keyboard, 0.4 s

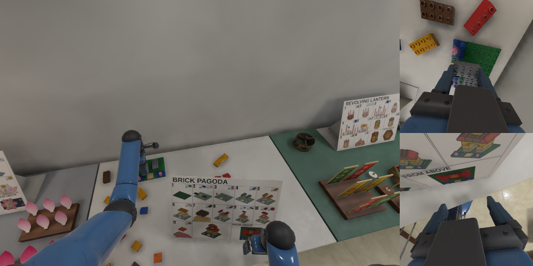R 221 773 122, 0 100 0, 100 0 -3, 94. L -291 787 490, 0 100 -1, -25 1 97, 56. Base. Camera 852, 0 73 68, 100 0 0

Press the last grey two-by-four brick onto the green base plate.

L> a18 f5 w27 e1 x10
